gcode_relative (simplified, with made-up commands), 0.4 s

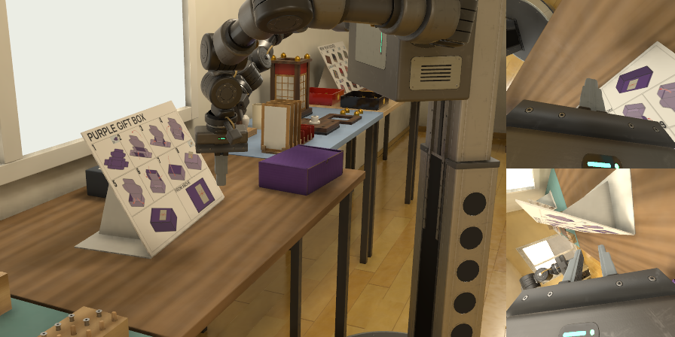R 480 -222 199, 49 71 -50, -29 -41 -86, 29. L 515 142 146, 0 -14 -99, 100 -2 0, 0. Base. Camera 654 1457 546, -15 -95 -27, -99 16 0

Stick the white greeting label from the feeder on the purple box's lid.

T1 G91 G1 X58.7 Y-30.4 Z-32.6 A0.0 B-0.1 C0.5 S28.7
T2 G91 G1 X0.0 Y0.0 Z0.0 A0.0 B0.0 C0.0 S0.3
